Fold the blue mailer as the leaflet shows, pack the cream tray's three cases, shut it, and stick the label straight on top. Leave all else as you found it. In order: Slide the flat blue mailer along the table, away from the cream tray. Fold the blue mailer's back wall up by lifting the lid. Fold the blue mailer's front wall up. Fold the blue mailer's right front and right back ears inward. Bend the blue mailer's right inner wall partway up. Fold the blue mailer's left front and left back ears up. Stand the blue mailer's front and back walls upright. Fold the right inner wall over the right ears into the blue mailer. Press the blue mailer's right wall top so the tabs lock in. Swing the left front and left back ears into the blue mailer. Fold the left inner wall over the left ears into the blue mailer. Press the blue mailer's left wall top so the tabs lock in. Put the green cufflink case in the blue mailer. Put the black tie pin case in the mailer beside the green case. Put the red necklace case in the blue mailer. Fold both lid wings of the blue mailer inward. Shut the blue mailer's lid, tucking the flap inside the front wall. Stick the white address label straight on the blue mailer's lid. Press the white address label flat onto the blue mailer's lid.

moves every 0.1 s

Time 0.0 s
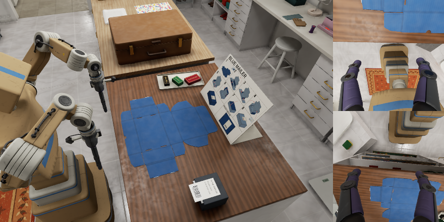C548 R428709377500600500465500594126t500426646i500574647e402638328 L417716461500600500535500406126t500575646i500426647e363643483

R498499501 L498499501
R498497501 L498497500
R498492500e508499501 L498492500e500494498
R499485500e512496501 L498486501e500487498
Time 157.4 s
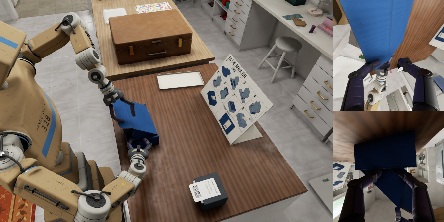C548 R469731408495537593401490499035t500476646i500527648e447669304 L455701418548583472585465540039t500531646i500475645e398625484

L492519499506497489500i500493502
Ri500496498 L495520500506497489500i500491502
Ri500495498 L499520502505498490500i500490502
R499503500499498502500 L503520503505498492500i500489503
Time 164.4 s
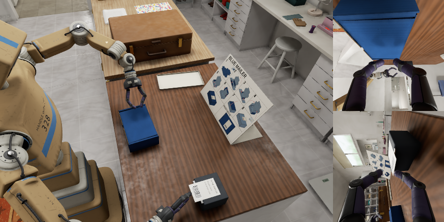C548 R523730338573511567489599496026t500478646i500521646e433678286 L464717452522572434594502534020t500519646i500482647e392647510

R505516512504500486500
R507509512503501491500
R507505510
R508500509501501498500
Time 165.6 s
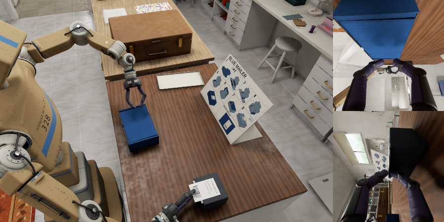C548 R529734344574500567500600500001t500492647i500510647e433700308 L464717452522572434594502534020t500519646i500482647e392647510

Rt500502500i500494500
Rt500503498i500497498
Rt500506497i500493496
Rt500510495i500488493
Rt500511494i500486493
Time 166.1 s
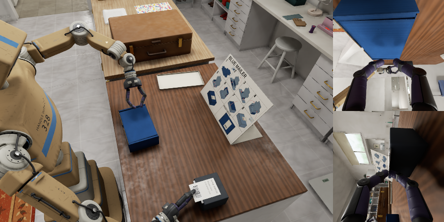C548 R529734344574500567500600500000t500493646i500506646e433700308 L464717452522572434594502534020t500519646i500482647e392647510

R497497501t500512494
Rt500511495
hold
hold
R494491499
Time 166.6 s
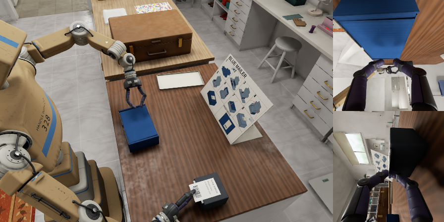C548 R529734344574500567500600500000t500494646i500506646e433700308 L464717452522572434594502534020t500519646i500482647e392647510

R491485496
R487479492
R485475490
R484473494500499501500
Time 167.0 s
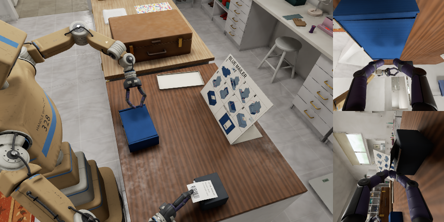C548 R525727341575500566500600500000t500495646i500506646e434688295 L463716452522572434594502534020t500519646i500482647e392647510

R482472501500499502500
R479476516500498504500
R474479532499498507500e494469479
R470484546498498511500e491477482
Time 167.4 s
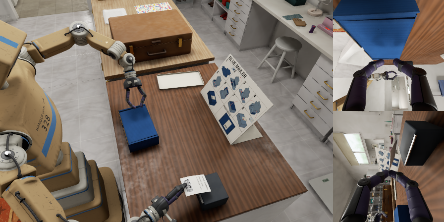C548 R517718346574505567494600499000t500495646i500506646e432673284 L464717452522572434594502534020t500519646i500482647e392647510

R466485555497497513500e495480489
R465486559495496515500
R465487559494497516500
R464488559493498516500
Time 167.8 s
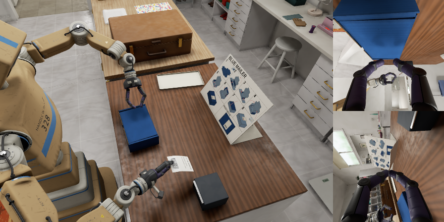C548 R504713369569524568474596493000t500495646i500506646e432665281 L464717452522572434594502534020t500519646i500482647e392647510

R463489558491499515500
R462490556491499513500e529481532
R461490555491499511500e534475543
R460490552493499510500
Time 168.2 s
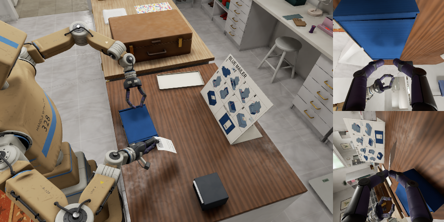C548 R488710393562545565456588482000t500495646i500506646e443657293 L464717452522572434594502534020t500519646i500482647e392647510

R459489551494499509500
R457491549496499511500
R457494548497499513500
R460499543497500515500e507471569
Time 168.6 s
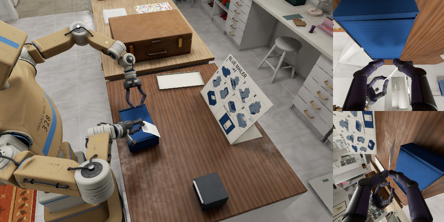C548 R470707414553556563444579476000t500495646i500506646e453645320 L464717453522572434594502534020t500519646i500482647e392647510

R464504538498501515500e501479562
R473511530498502512500
R481516523498502508500
R489517514499501505500
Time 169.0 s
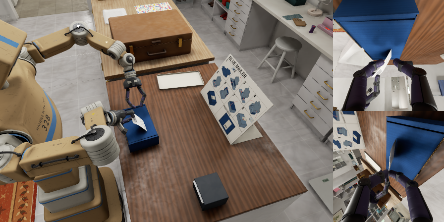C548 R459711428544567560431568475000t500495646i500507646e452640342 L463717453522572434594502534020t500519646i500482647e392647510

R493518507500500503500
R495517502500500502500i500483492
R496516498t500509496
R495516497500500501500
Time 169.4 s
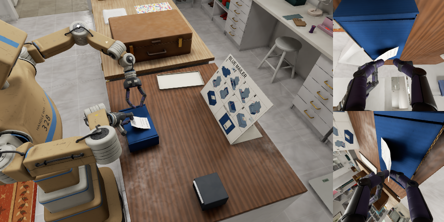C548 R457718430542568560429566475000t500495645i500507646e453646345 L463717453522572434594502534020t500519646i500482647e392647510

R496516498500500501500
R496515498
R496513498499500501500
R497508498
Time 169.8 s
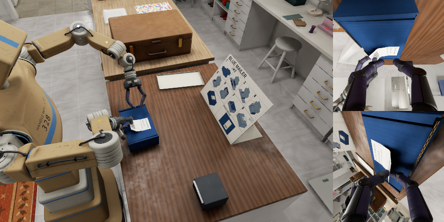C548 R455726430541569559428565474000t500495645i500507646e453652345 L463717453522572434594502534020t500519646i500482647e392647510

R498504499
hold
hold
hold
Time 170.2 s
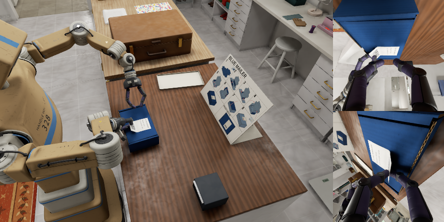C548 R455728429541570559428564474000t500495645i500507646e453653345 L463717453522572434594502534020t500519646i500482647e392647510

hold
hold
R499498497
hold
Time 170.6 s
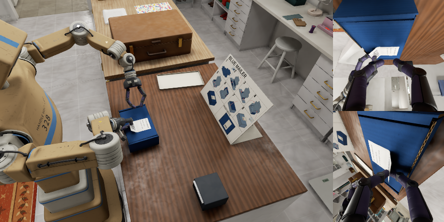C548 R455728429541570559428564474000t500495645i500507646e453653344 L463717453522572434594502534020t500519646i500482647e392647510

hold
hold
L506509484
L513520470
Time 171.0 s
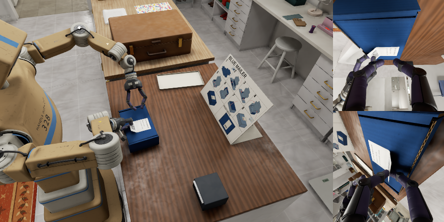C548 R455728429541570559428564474000t500495646i500507646e453653344 L465720449522572434594502533020t500519646i500482647e393648508

R499499498 L515524466
L513522471500499500500
L508519478
L504515486
